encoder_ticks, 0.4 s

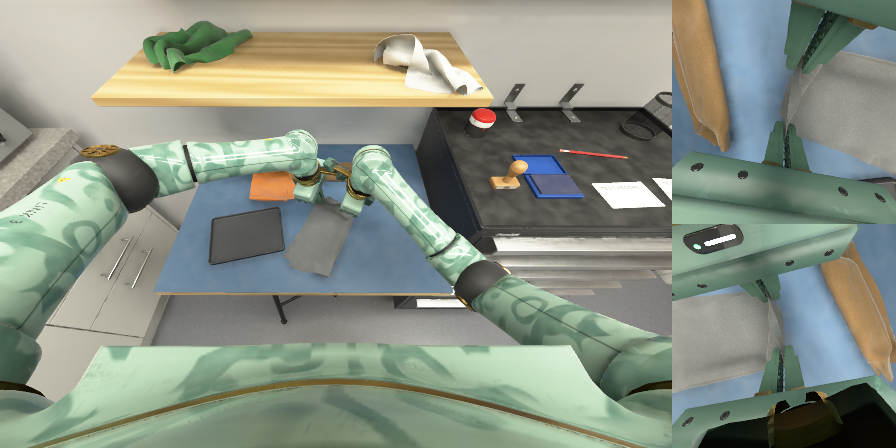R joints 38 7 -42 92 59 -111 9, 509 -33 874, 30 18 -94, 91 -33 23, 5. L joints 78 18 -96 78 90 -75 -25, 539 49 864, 19 -14 -97, -91 34 -22, 4. Torso joints 361. Base. Head 0 58. Camera 127 0 1383, 53 0 -85, 0 -100 0
2483,2125,1573,3095,2716,782,2149,5,2939,2252,953,2932,3074,1200,1761,4,361,0,0,2048,2047,2708

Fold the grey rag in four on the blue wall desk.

2449,2117,1514,3192,2621,706,2238,5,2940,2348,942,3129,2915,1235,1893,7,361,0,0,2048,2047,2708
